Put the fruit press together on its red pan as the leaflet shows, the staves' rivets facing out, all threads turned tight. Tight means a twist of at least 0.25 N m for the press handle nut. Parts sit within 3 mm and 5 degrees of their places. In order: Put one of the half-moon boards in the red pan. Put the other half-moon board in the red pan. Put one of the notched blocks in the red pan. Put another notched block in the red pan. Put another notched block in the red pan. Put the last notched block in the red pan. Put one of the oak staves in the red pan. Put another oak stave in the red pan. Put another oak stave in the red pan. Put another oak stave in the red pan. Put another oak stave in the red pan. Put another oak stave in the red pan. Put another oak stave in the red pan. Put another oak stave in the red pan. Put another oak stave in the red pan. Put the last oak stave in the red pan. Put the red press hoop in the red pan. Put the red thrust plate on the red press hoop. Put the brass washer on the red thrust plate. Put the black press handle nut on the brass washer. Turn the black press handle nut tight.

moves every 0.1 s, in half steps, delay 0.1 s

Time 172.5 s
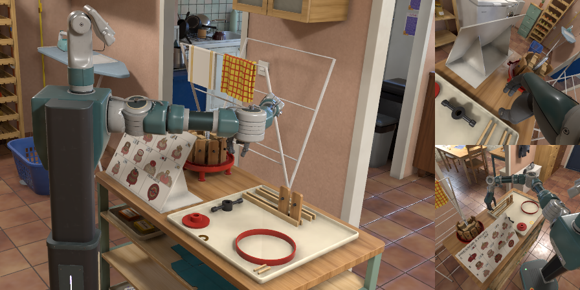C520 R529681720490597477420506560036t514521624i524572625m506572625r490540566l479539560e529626642

R550510440488422497500
R552510437488424497500
R554510436489424495500
R556512432490426494500
R558514431488428493500
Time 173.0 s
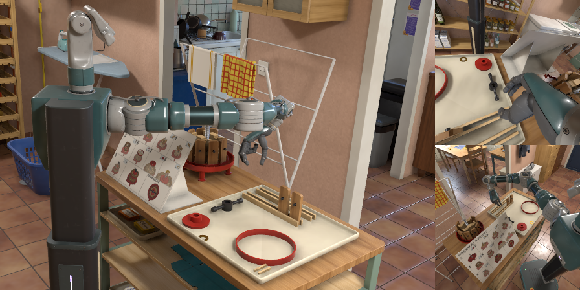C520 R544684704510595469401509495036t514521624i524572625m506572625r490540566l479539560e528624652

R561514430490432492500
R563514430492436493500
R560512438494446493500
R552510448494458493500
R539508462496474494500
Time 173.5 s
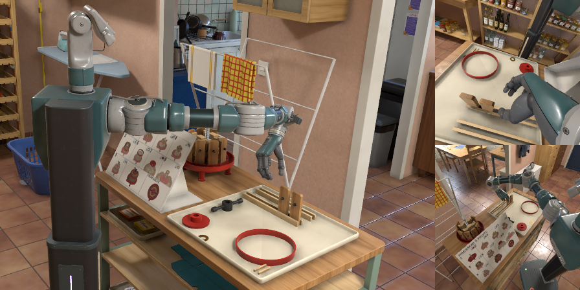C520 R561688687531592475420511441036t514521624i524572625m506572625r490540566l479539560e529625646

R528506474500488496500
R514502486
hold
hold
hold
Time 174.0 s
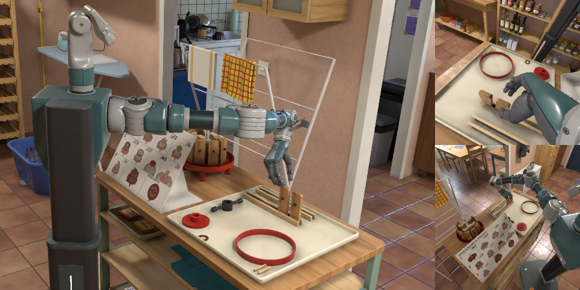C520 R569689682536591479428513432036t514521624i524572625m506572625r490540566l479539560e529626643

hold
hold
R496498498
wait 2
R496498498
R496498500
R494498504500498500500 B500500498
R494498509 B500500496
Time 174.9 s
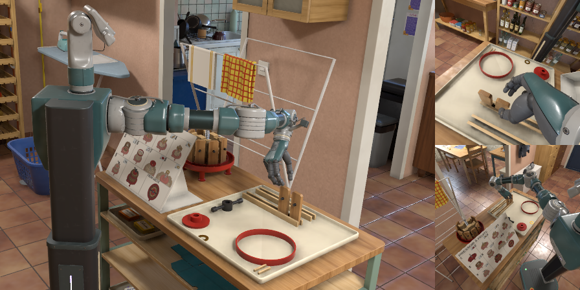C520 R568689682536591478428513432036t514521624i524572625m506572625r490540566l479539560e529626643

R493498512500498500500 B500500493
R491498516500496500500 B500500491
R490498520500496500500 B501501489
R488498525500496500500 B501501487
R484498530500494500500 B501501485
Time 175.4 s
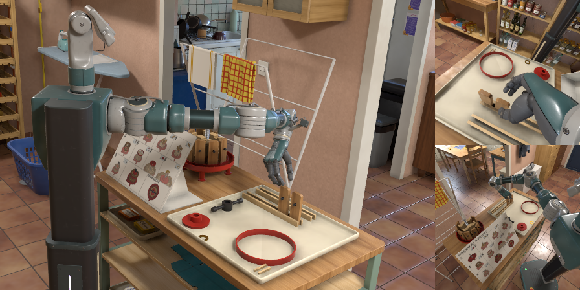C520 R568689682536591478428512432036t514521624i524572625m506572625r490540566l479539560e529626643

R483498534500492500500 B500500484
R486498535500492500500 B500500483
R485498539501492498500e495492539 B500501481
R482498543501492498500e495492542 B501501479
R478498545500492500500e493492544 B501501478
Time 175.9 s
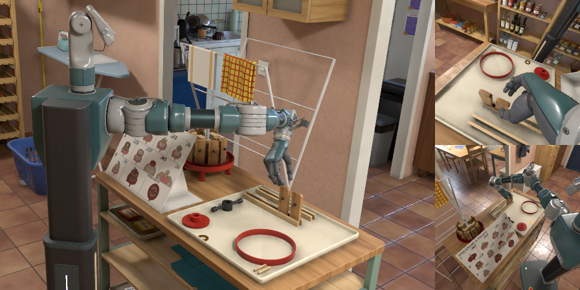C520 R569689682537590478428512431036t514521624i524572625m506572625r490540566l479539560e529624644

R480498548500492500500e493492546 B501501477
R481498549502492501500e492490545 B501501477
R479498548500490500500e492492548 B501501476
R478496550500490500500e491492547 B500501476
R479498551500490500500 B500501475
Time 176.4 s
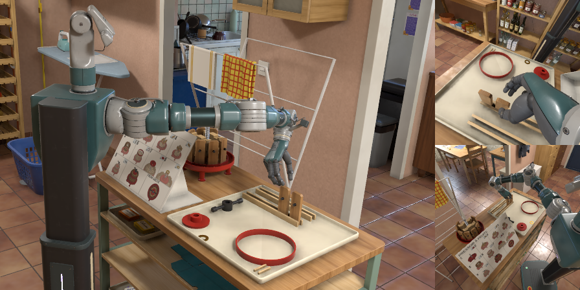C520 R568689682537590478428512432036t514521624i524572625m506572625r490540566l479539560e529622645

R478496551502490500500 B501501475
R479498551500490500500 B501501475
R478498551500490500500 B501501476
R479498550500490500500 B501501477
R480498546502492500500 B501501478
